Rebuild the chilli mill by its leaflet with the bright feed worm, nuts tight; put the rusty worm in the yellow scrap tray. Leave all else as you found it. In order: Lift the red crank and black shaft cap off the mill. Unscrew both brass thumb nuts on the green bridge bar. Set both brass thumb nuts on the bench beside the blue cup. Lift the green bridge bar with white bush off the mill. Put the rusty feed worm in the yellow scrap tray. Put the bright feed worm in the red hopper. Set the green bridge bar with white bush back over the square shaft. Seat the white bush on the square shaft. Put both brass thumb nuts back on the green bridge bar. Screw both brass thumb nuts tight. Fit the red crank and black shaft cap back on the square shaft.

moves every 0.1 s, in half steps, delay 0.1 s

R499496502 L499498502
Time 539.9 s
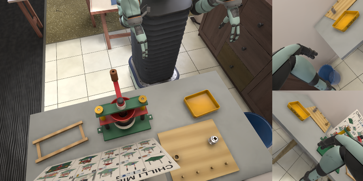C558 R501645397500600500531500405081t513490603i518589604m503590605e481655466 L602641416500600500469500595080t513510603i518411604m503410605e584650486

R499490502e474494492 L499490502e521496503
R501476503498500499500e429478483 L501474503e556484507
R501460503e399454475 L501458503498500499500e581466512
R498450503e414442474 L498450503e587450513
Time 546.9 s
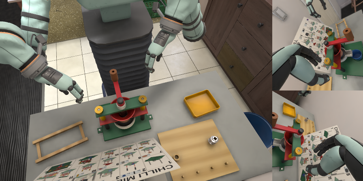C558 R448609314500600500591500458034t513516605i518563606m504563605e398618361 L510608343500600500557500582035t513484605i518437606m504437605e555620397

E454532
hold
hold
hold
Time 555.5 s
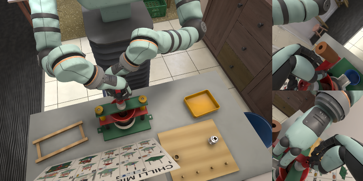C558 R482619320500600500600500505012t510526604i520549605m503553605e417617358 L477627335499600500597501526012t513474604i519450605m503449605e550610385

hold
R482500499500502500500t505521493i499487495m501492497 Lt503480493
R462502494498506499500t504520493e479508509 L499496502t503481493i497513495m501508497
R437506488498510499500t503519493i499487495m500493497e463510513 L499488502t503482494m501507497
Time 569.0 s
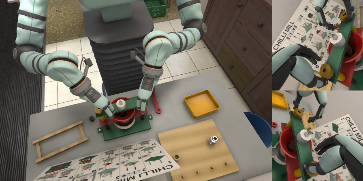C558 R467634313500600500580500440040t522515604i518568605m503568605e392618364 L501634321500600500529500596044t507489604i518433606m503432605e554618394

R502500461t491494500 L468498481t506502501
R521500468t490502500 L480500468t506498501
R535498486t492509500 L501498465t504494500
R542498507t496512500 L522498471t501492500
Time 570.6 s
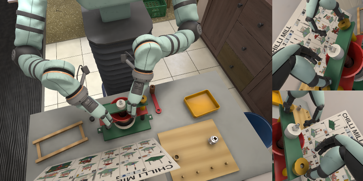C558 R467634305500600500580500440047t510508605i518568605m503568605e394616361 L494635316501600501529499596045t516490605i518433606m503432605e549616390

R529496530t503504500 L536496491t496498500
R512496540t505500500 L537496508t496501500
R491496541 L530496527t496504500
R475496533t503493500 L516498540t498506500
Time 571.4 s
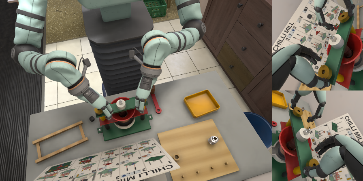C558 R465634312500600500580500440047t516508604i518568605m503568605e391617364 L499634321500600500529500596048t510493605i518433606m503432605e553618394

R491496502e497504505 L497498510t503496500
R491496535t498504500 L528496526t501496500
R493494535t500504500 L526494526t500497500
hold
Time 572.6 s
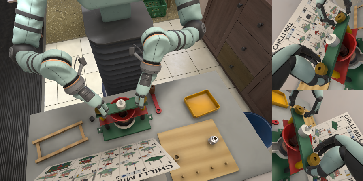C558 R463634314500600500580500440037t512514604i518564605m503563605e388618366 L500634324500600500529500596036t513486605i518437606m504436605e554619396

Ri500496500m500496500 Lt500496500i500506500m500505500
Rt500504500i500496500m500496500 Lt500495500i500506500m500505500
R501496502i500496500m500496500 L501496502t500495500i500506500m500505500
Rt500504500i500496500m500496500 Lt500495500i500506500m500505500
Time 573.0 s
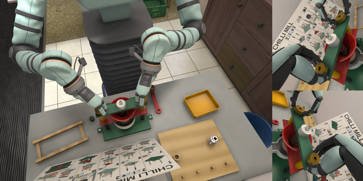C558 R463634314500600500580500440028t513518604i518559605m503559605e388618366 L500634324500600500529500596026t513481605i518443606m504442605e554619396

Rt500504500i500496500m500496500 Lt500500499i500501499m500505500
Rt500499500i500500501m500496500 Lt500495499i500504499m500501500
Rt500501500i500499500m500501500 Lt501489498i500508498m500502499
Rt501507499i500496499m500499500 Lt501483496i500511497m500503498
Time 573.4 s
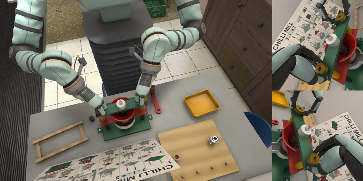C558 R463634314500600500580500440025t513519604i518557606m503555605e388618366 L500634324500600500529500596024t513481605i518445606m503444606e554619396

Rt501514497i500492497m500498499 Lt501487497i499509497
Rt501512497i500493498m500497499 Lt501487497i499510497m500504498
R501490502t501512497i500492498m500496499 L501490502t501487497
R501480502 L501480502
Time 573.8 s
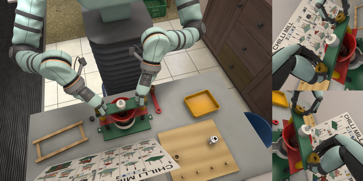C558 R463634314500600500580500440022t513521604i518556605m503556605e388618366 L500634324500600500529500596022t513479605i518445606m503444605e554619396

R501472502i499491498m501495499 L501472504t501486496i499511497m500504499
R501468504t501512497 L500470506
R498472516 L495474517t501485496m500505499
R491480533500502500500t501514496i499490497m500495498 L490482537
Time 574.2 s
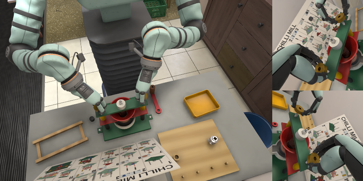C558 R463628314500600500580500440022t513521604i518556605m504555605e388615363 L500629325500600500529500596021t512479604i518446606m503444605e554618394

R485492556t501516496i499489497 L485494558t502483495i500512496
R480504577500504500500e471516540 L479504579m501506498
R480524584500506500500i500489497e473528557 L478526583
R482550574500506500500e477536571 L483552572i499512496
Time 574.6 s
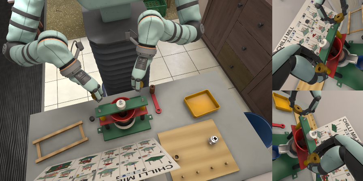C558 R459629327500600499578499438021t513521604i517556605m503555605e382617368 L496629338500600499529500596021t512479604i518446606m503445605e554622399

R488572553502504501500e486542577 L489574549
R495588528502504501500 L496590524
R499596510499504502500 L500596508
R501596502499504502500 L501596502
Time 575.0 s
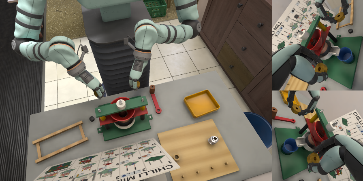C558 R457646337500600500576500435021t513522604i518556605m503555605e379625384 L494647347501600500529500596021t512479604i518446606m504445605e556629411

R499594502500504500500 L502594501
R499592504500504500500 L501590502e509504519
R499576502500504500500 L501574502
R499552502 L501552502
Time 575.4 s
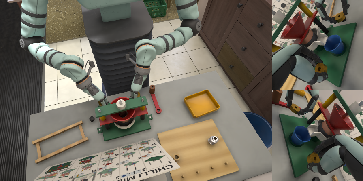C558 R457667337500600501574501433021t513522604i518556605m503555605e380630394 L494667347501600500529500596021t512479604i518446606m504445605e558631417

R501528502 L499530502
R501510502
L502498501
L502496501
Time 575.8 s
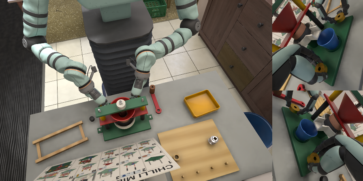C558 R457673337500600500573500432021t513522604i518556605m503555605e382631397 L494674347500600500529500596021t512479604i518446606m504445605e557631418

hold
R500500500 L499500502
R500508500 L499508502
R501514502 L501514502
R501512502 L501512502
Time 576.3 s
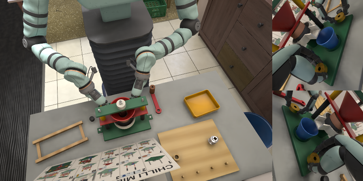C558 R457674337500600500573500432021t513522604i518556605m503555605e382631397 L494675347500600500529500596021t512479604i518446606m504445605e557631418

R499506502 L499506502
R499500502498500499500
hold
hold
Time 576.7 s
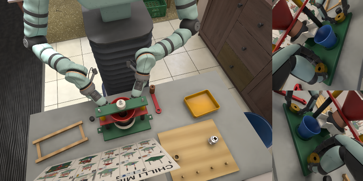C558 R457676337500600500573500432021t513522604i518556605m503555605e382631398 L494677347500600500529500596021t512479604i518446606m504445605e557632419

R499498502500502500500t501512497i499492498m500496498 L502498501t502487497i499509497m500505498
Rt500504499i500497499m500499499 Lt501496499i500503499m500502499
Rt500499500i500501500m500501500 Lt500501500i500499500m500499500
Rt500499500i500501500m500501500 Lt500501500i500499500m500498500
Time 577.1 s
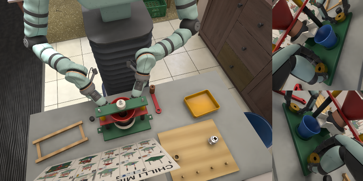C558 R457676337500600500573500431023t512521604i518557605m503556605e382632398 L494677347500600500529500596023t513480605i518445606m504445605e557631419

Rt500499500i500502500m500502500 Lt500501500i500498500m500498500
R502496501t500498500i500502500m500503500 Lt500502500i500498500m500497500
Rt500495500i500506500m500506500 Lt500505500i500493500m500494500
R501494502t500490500i500510500m500511500 L501494502500502500500t500506500i500492500m500493500
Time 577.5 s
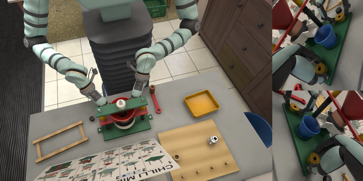C558 R457676337500600500573500431028t512518604i518559606m503558605e382632398 L494677347500600500529500596027t513482605i518443606m504442605e557631419

R499478502500502500500t500492500 L499478502500504500500t500503500
R499456502500508500500 L499458502500506500500i499497500
R499430502500514500500 L499432502500512500500
R501408502500518500500 L499410502500516500500e524478471
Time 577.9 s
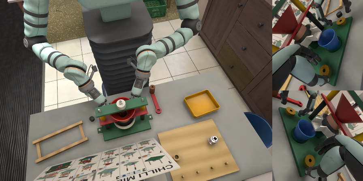C558 R457670337500600500570500428045t512510604i518568606m503568605e382632398 L494671347501600500533500594038t512486605i518436606m504435605e558631418

R501396502500520500500 L499398502500518500500e524472463
R502392501500520500500 L501396502500518500500e521468458
R502392501499520502500 L502396501500518500500
R504392499499520502500 L505396497502518501500
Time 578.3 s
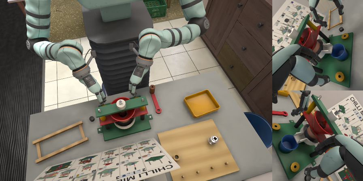C558 R457648337500600500559500419046t512510604i518569606m503569605e386633395 L494649347501600499545500589038t513486605i518435606m504435605e563625410

R515396491500522500500 L518400486502520501500
R530404481500526500500e598500435 L534410474500522500500
R553430464499526502500 L552430458500522500500
R575458450499524502500 L568448448500520500500
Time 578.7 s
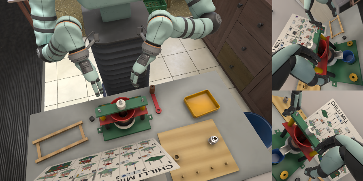C558 R461627333501600500543500410046t512510604i518569606m503569605e401633383 L500629343501600500559500581038t513486605i518435606m504435605e569614400

R583480445500522500500e566464431 L571462442499518502500
R578494448500520500500e544458435 L568470446499516502500
R558498460500514500500e535468455 L551478458500512500500
R538498475498508499500e519474468 L532486473501508498500
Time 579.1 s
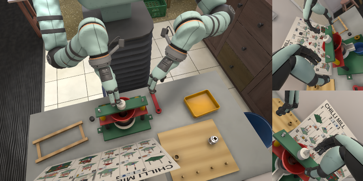C558 R478624321499600501528501404046t512510604i518569606m503569605e418627369 L515622330500600500569500572038t513486605i518435606m504435605e576605397

R518498488e501484480 L513492489
Re496494491 L502494499498500499500
hold
hold
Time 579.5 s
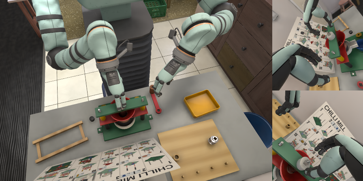C558 R482624319499600500526500403046t512510604i518569606m503569605e420623365 L518621328500600500571500571038t513486605i518435606m504435605e577603396

hold
R499498502500502500500
L498498501
hold
hold
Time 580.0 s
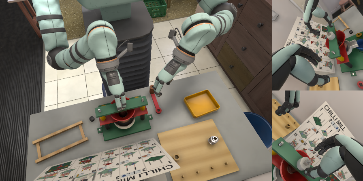C558 R482624319500600500525500403046t512510604i518569606m503569605e421623365 L518621327500600500571500571038t513486605i518435606m504435605e577603396

R498510501501498498500 L498498501
R498524501
R497532503
R497534503
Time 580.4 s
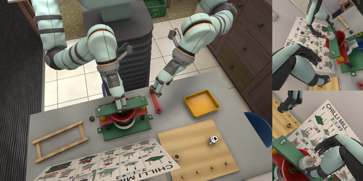C558 R482628319500600500526500403046t512510604i518569606m503569605e418624365 L518621327500600500571500571038t513486605i518435606m504435605e577603396

R499534504
R499532502
R499528502
R499522502
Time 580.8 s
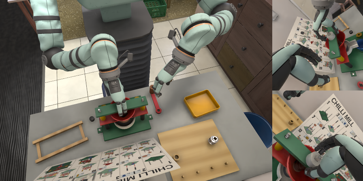C558 R482636319500600500526500403046t512510604i518569606m503569605e414625367 L518621327500600500571500571038t513486605i518435606m504435605e577603396

R499512502
hold
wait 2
Rt500506500i500495500m500495500 Lt500498500i500502500
Lt501493499i500505499m500502500
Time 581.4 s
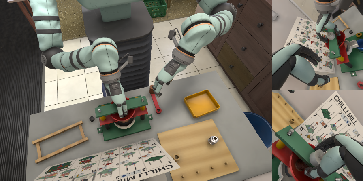C558 R482638319500600500526500403046t512510604i518569606m503569605e413626367 L518621327500600500571500571038t513486605i518435606m504435605e577603396

Ri500495500m500495500 Lt500497500i500503500
Rt500504500i500494500m500495500 Lt500496500i500503500
Rt500504500i500494500m500495500 Lt500490498i500507499m500504499
Rt500501500i500494500m500495500 Lt500501500i500499500m500501500
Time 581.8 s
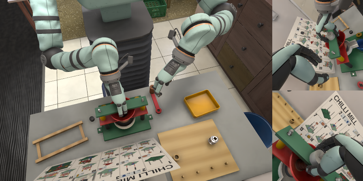C558 R482638319500600500526500403035t512515605i518563606m503563605e413626367 L518621327500600500571500571031t513482604i517439605m504437605e577603396

Rt501503499i500497499m500499499
Rt501511498i499494498m501498499
Rt502518496i499490497m501496498
Rt501518496i499489497
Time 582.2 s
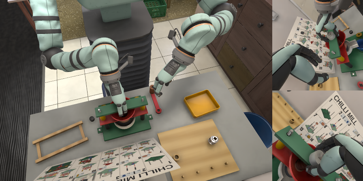C558 R482638319500600500526500403032t513516604i518560605m503561605e413626367 L518621327500600500571500571031t513482604i518439605m504438605e577603396

R498488501t501518496i500488497m500494499
R499474502e504492491
R499460502
R499454502m500494498
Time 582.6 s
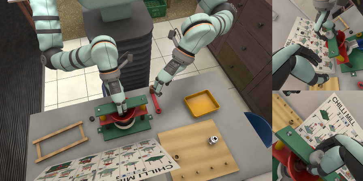C558 R482635319500600500526500403031t512517604i518560605m504561605e414625367 L518621327500600500571500571032t513483604i518438605m504438605e577603396

R499452504
R499452502
R491456504
R476466506
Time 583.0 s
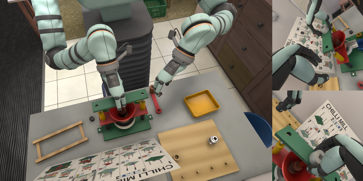C558 R482626319501600500526500403031t512517604i518560605m503561605e418624365 L518621327500600500571500571032t513483604i518438605m504438605e577603396

R450478510e474506505 L489498501502502501500
R422490514 L476498498503504503500
R403498516 L455498492506506508500
R394502517 L431500486509510513500e451510466
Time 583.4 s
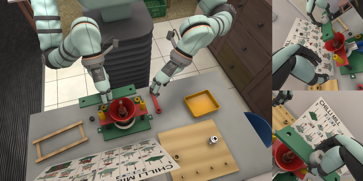C558 R469622321501600500526500403031t512517604i518560605m503561605e414626368 L514621327498600502572500569032t513483604i518438605m504438605e576603395

R394502517 L416502480510512515500
R396502518 L410504480512512518500
R396502518 L412504481512512518500
R396502518 L418504482510512515500
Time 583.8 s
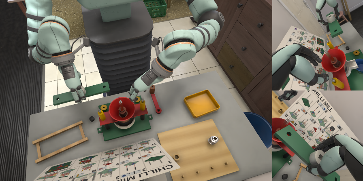C558 R446623325501600500526500403031t512517604i518560605m503560605e396628376 L496622322487598512578503563032t513483604i518438605m504438605e564604387

R400512517 L431502486507510512500
R405530516 L451500491506506510500
R421552516e463512594 L472498495502504507500
R443574512e488520594
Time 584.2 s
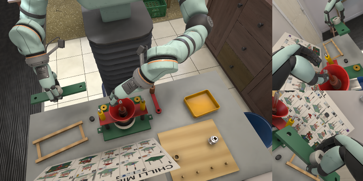C558 R425629328501600500526500403031t512517604i518560605m503561605e379628391 L482623319480596519582506558032t513483604i518438605m504438605e552603380

R464588509e500518585
R478596506e505514574
R482598506e508508562
R484600506t503518496e509506552
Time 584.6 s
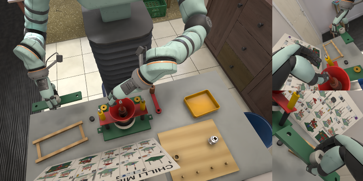C558 R417649329501600500526500403031t512517604i518560605m503561605e378632410 L482623319479596519582507557032t513483604i518438605m504438605e551603380

R484598504e508504539
R486596505e509504529
R490580506
R495556505
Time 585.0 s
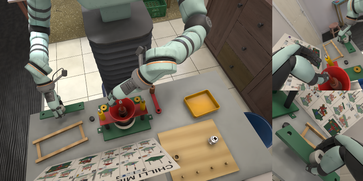C558 R412671330500600500526500403031t513517604i518560605m503560605e380632420 L481623319479596519582507557032t513483604i518438605m504438605e551603380

R497532503
hold
hold
hold
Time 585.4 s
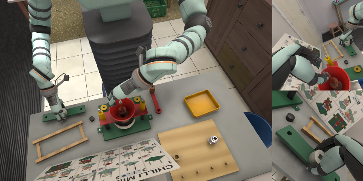C558 R412677330500600500526500403031t514517604i518560605m503560605e380633421 L481623319479596519582507557032t513483604i518438605m504438605e551603380

hold
R504496501
L503496505
R504494501t500518495
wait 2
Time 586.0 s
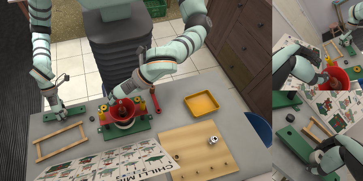C558 R412677330500600500526500403031t513517604i518560605m503560605e380633421 L482623319479596519582507557032t513483604i518438605m504438605e551603380

hold
R499504502 L501514502
R499510502 L501532502
R501510502 L501544502
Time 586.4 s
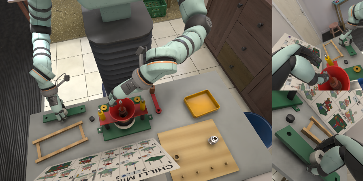C558 R412678330500600500526500403031t512517604i518560605m503561605e380633421 L482625319479596519582507557032t513483604i518438605m504438605e551603381

R501508502 L501554502
L503558503
L503556503
L501544502
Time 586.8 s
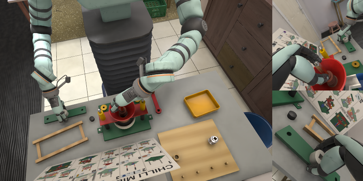C558 R412680330501600500526500403031t512517604i518560605m503561605e381633421 L482637319479596519582507557032t513483604i518438605m504438605e549609384

L501532502e499504504
L501522502e504498501
L501516502
hold
